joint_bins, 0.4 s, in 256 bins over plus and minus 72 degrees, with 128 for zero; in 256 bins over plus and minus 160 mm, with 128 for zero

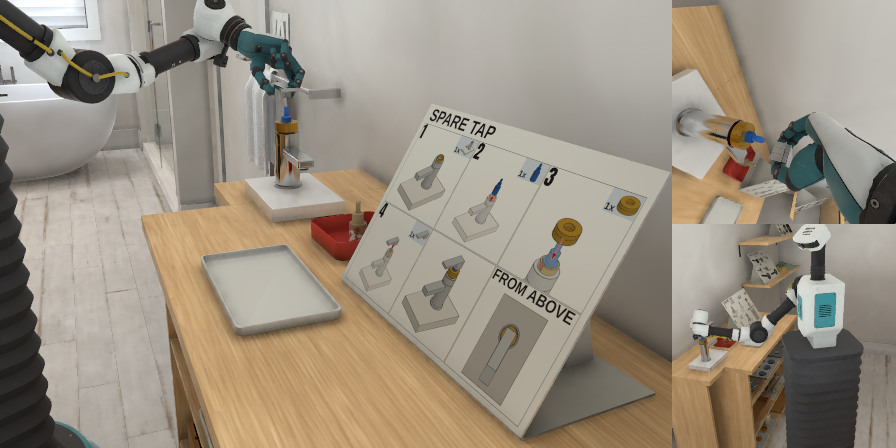R joints 43 1 62 -56 -85 6, 565 -401 1085, -39 -67 -63, 87 -50 0, 26, tips 15 26 124, 23 67 125, 6 67 125, -10 43 55, -22 42 50. Torso joints 455. Base. Camera -375 -1354 1286, 71 61 -34, 65 -76 0

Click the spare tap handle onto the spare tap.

133 127 117 126 131 134 29 128 128 128 128 128 128 128 128 128 128 128 128 128 128 128 128 128 128 128
